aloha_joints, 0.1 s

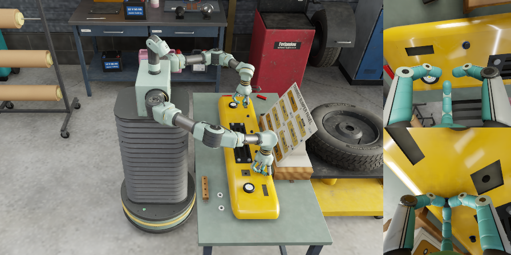R joints 96 44 -110 62 -106 92 48, 598 -405 66, 0 0 -100, -51 86 0, 9, tips 0 -13 132, 10 6 132, -12 6 132. L joints 88 25 -82 85 -133 119 -45, 553 116 127, 0 0 -100, 42 -91 0, 23, tips 0 19 132, 17 -10 133, -17 -10 132. Torso joints 322. Base. Camera 203 -1589 1382, 2 76 -65, 100 -1 2
[1.538, 0.428, -1.437, 1.481, -2.318, 2.082, -0.794, 0.16, 0.000, 0.019, 0.132, 0.017, -0.010, 0.133, -0.017, -0.010, 0.132, 1.670, 0.768, -1.926, 1.079, -1.853, 1.612, 0.832, 0.07, 0.000, -0.013, 0.132, 0.010, 0.006, 0.132, -0.012, 0.006, 0.132, 0.322, 0.000, 0.000, 0.000]

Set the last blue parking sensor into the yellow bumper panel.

[1.539, 0.430, -1.436, 1.484, -2.318, 2.083, -0.792, 0.17, 0.000, 0.019, 0.132, 0.017, -0.010, 0.133, -0.018, -0.010, 0.132, 1.672, 0.770, -1.928, 1.083, -1.854, 1.613, 0.833, 0.00, 0.000, -0.006, 0.128, -0.001, 0.000, 0.124, -0.001, 0.000, 0.124, 0.322, 0.000, 0.000, 0.000]
